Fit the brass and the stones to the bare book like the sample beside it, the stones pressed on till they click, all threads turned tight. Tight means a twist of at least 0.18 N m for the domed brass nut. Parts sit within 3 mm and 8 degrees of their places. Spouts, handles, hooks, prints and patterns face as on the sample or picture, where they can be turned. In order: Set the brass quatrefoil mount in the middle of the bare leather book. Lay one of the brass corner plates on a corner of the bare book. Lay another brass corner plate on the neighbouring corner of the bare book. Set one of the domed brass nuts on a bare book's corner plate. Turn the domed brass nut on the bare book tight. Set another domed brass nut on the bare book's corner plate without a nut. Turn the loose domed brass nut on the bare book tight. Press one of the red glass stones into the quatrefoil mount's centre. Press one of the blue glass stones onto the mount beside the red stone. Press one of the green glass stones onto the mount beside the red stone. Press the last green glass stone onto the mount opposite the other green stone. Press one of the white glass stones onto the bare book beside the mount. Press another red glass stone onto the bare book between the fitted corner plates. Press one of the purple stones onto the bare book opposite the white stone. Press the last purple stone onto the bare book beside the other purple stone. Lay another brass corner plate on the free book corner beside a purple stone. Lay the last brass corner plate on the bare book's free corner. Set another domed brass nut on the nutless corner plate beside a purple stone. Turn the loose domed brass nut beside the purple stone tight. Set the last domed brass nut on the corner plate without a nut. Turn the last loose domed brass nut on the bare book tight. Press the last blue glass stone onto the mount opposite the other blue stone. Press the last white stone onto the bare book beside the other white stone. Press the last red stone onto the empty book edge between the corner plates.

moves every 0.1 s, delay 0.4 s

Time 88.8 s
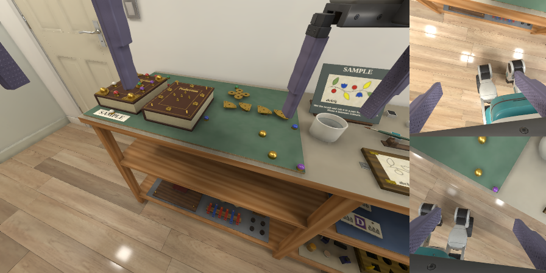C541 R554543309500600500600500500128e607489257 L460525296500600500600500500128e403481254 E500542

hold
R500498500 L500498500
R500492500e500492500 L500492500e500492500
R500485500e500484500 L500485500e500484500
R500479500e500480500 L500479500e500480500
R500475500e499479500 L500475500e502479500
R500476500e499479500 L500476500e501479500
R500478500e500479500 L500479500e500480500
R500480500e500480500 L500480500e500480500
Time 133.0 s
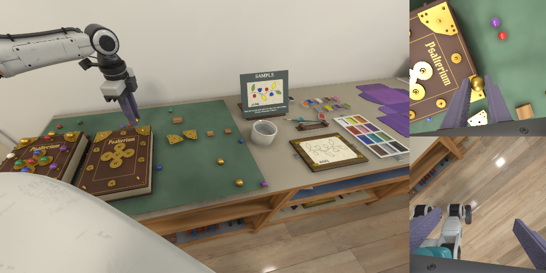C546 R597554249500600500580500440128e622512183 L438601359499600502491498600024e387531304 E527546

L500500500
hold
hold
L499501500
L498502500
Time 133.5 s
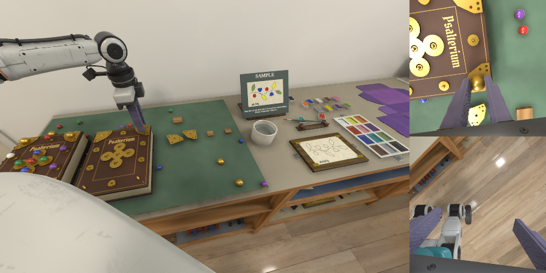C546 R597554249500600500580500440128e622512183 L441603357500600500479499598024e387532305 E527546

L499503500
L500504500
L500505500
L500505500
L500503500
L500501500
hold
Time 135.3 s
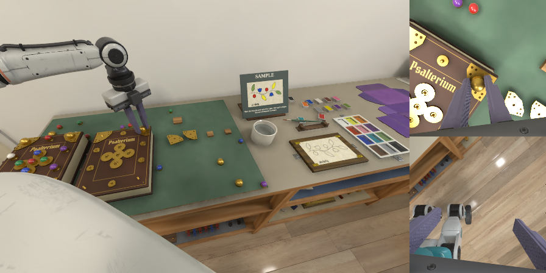C546 R597554249500600500580500440128e622512183 L441606357500600500577500564024e387534305 E527546

L499500500499556500500
L499500500500555501500e501497500
L499500500500555501500
L499500500500556500500
L499500500500556500500
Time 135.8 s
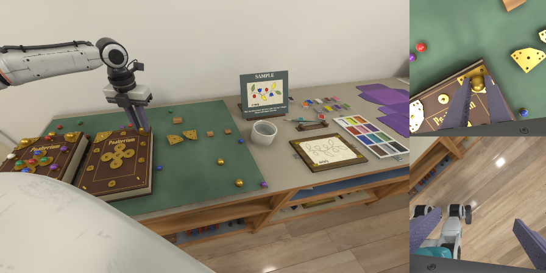C546 R597555249500600500580500440128e622512183 L441607357500600500593500464023e387534305 E527546

L499500500500555500500
L499500500500555500500e500499500
L499500500500556500500
L499500501500556500500
L499500501500555500500
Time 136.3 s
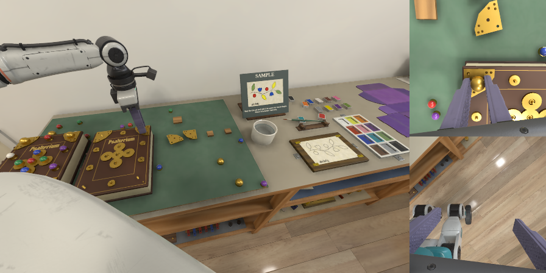C546 R597554249500600500580500440128e622512183 L441606357500600500515500401023e387534305 E527546

L499500501500555500500e500499500
L499500501501556500500
L499500501501556500500
L499500501500556500500e501497500
L500500501500555500500
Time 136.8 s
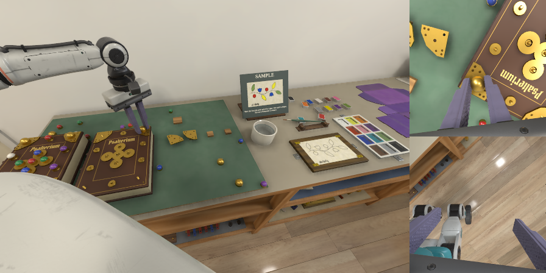C546 R597554249500600500580500440128e622512183 L441606357500600499421500438023e387534305 E527546

L500500501500552500512
L500500501500533500500
hold
L500500500
L500500500500496500500
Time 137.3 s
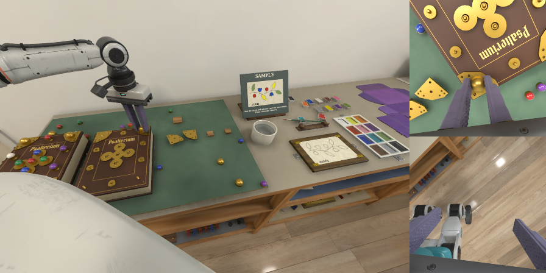C546 R597554249500600500580500440128e622512183 L441606357500600500407500538023e387533305 E527546

L500500500501477500500
L500500500501455500500
L500500500500446500500
L500500500500445500500e500498500
L500500500500445500500
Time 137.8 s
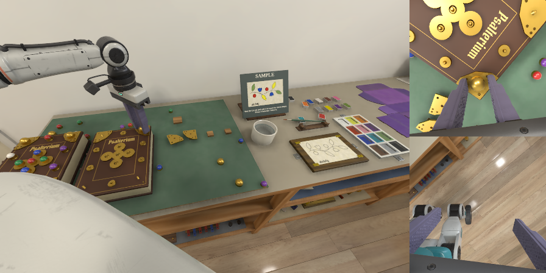C546 R597554249500600500580500440128e622512183 L441606357499600500413500549035e387534305 E527546

L500500500500444500500
L500500500500444500500e501497500
L500500500500445500500
L500499500500445500500
L500500499500444500500
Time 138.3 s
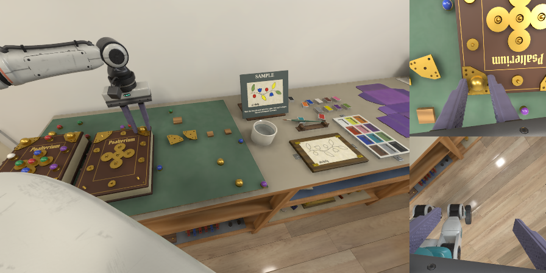C546 R597555249500600500580500440128e622512183 L441607357500600500408500461035e387534305 E527546

L500500500500444500500
L500500500500445500500e500499500
L500500500500445500500
L500500500500444500500
L500501500500444500500e500499500
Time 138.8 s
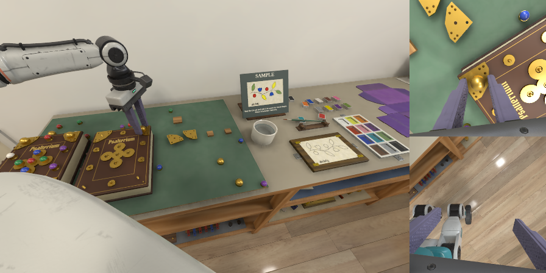C546 R597554249500600500580500440128e622512183 L441606357500600500500500400035e387534305 E527546

L500500500500445500500
L500500500500445500500
L500500500500444500500
L500500500500444500500e501496500
L500500500500445500500
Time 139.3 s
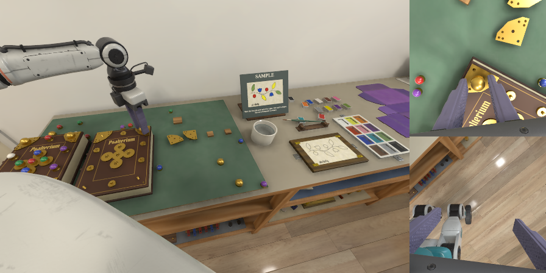C546 R597555249500600500580500440128e622512183 L441607357500600500587500451035e387534305 E527546

L500499500500445500500
L500500499500444500500
L500500500500444500500
L500500500500445500500
L500501500500445500500e499498499
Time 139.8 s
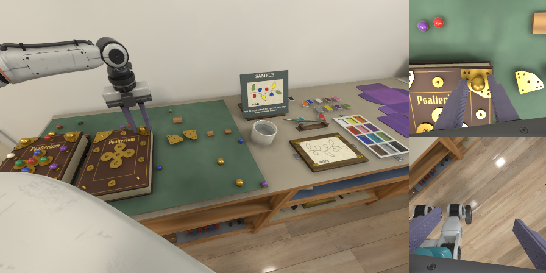C546 R597554249500600500580500440128e622512183 L441606357500600500591500542035e387533305 E527546

L500500500501448500500
L500500500501468500500
L499501500500489500500
hold
hold
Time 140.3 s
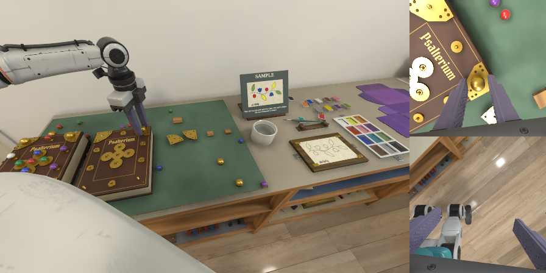C546 R597555249500600500580500440128e622512183 L441607357499600500508500600035e387533305 E527546

L501499500500501500464
hold
L500500500
hold
hold
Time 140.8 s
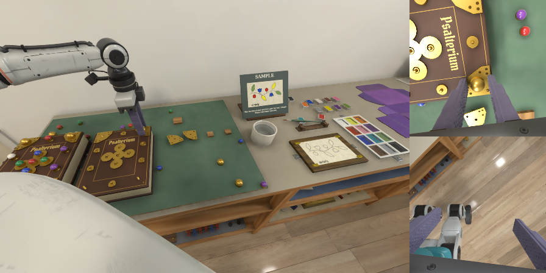C546 R597555249500600500580500440128e622512183 L441607357499600500479500598035e387534305 E527546

hold
L500500500500503500500
L500500500500523500500
L500500500500544500500
L500500500500554500500e501497500
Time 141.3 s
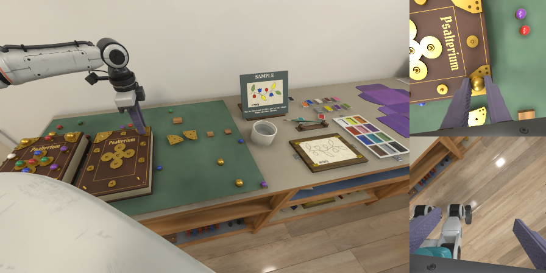C546 R597555249500600500580500440128e622512183 L441607357499600500480500598024e387534305 E527546

L500500500500556500500
L500500500500555500500
L500500500499555500500
L500500500499556500500
L500500500500556500500e500499500
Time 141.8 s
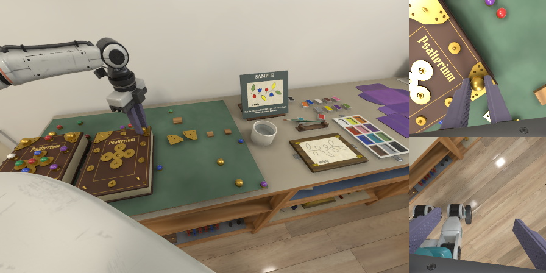C546 R597555249500600500580500440128e622512183 L441606357500600500535500594023e387533305 E527546

L500500500500555500500
L499500500500555500500
L499500500500556500500
L499500500500556500500e501497500
L499500500500556500500
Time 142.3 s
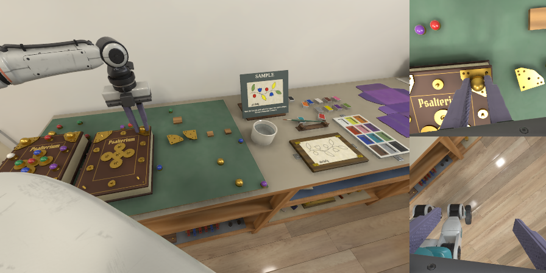C546 R597554249500600500580500440128e622512183 L441607357500600500600500506023e387534305 E527546

L499500500500555500500
L499500500500555500500
L499500500500556500500
L499500500500556500500
L499500500500555500500e500499500
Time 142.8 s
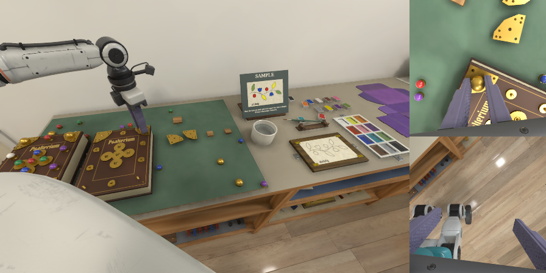C546 R597554249500600500580500440128e622512183 L441606357500600500554500416023e387533305 E527546

L499500500500555500500
L499500500500556500500
L499500500500556500500
L499500500500555500500e501497500
L499500500500555500500
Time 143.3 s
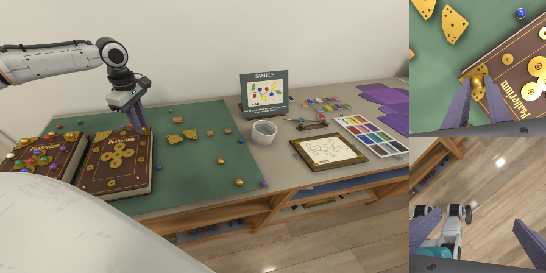C546 R597554249500600500580500440128e622512183 L441606357500600500463500407023e387534305 E527546

L499500501500556500500
L499500500500556500500
L499500500500552500512
L500500500500532500500
L500500500500511500500
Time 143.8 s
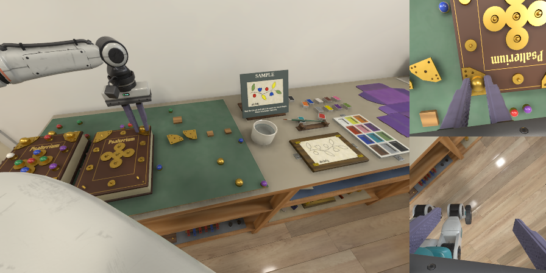C546 R597554249500600500580500440128e622512183 L441606357500600500400500497023e387533305 E527546

hold
L500500501500496500500
L500500501500476500500e500497500
L500500500501455500500
L500500500501446500500
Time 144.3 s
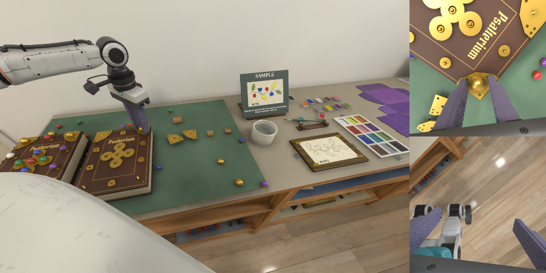C546 R597554249500600500580500440128e622512183 L441606357500600500417500555035e387534305 E527546

L500501499500445500500
L500500500500445500500e501497500
L500500500500444500500
L500499501500444500500
L500500500500445500500
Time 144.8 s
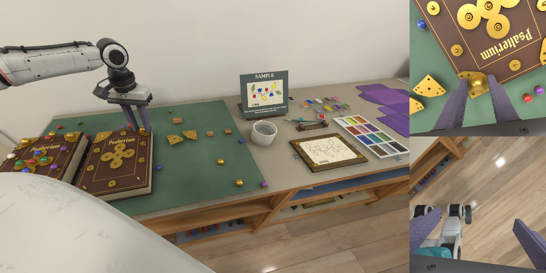C546 R597555249500600500580500440128e622512183 L441607357500600500400500492035e387535305 E527546

L500500500500445500500
L500500500500444500500e500498500
L500500500500444500500
L500500500500445500500
L500500500500445500500
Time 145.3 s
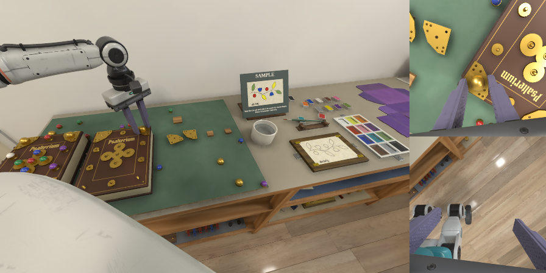C546 R597554249500600500580500440128e622512183 L441606357500600500449500414035e387534305 E527546

L500500500500444500500e501496500
L500500500500444500500
L500499500500445500500
L500500499500445500500
L500501500500444500500
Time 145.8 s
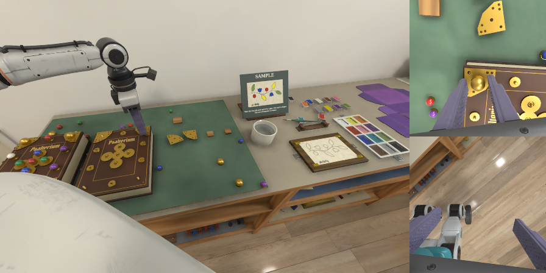C546 R597554249500600500580500440128e622512183 L441607357500600500559500419035e387533305 E527546

L500500500500444500500
L500500500500445500500e500498500
L500500500500445500500
L500500500500445500500
L500501500500444500500
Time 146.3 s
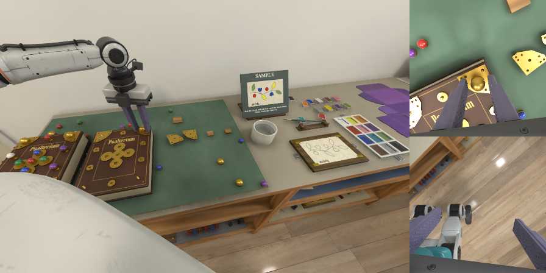C546 R597554249500600500580500440128e622512183 L441606357500600500599500512035e387533305 E527546

L500500500501444500500e500497499
L500500500501445500500
L500499500500449499500
L500500500500468499500
L500500500500489500500
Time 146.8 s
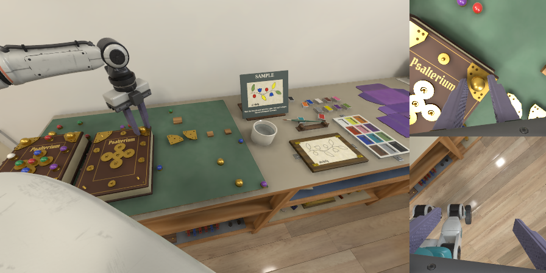C546 R597554249500600500580500440128e622512183 L441607357499600500538500592035e387533305 E527546

hold
L500500500500500500500
hold
L500500500500500500464
hold
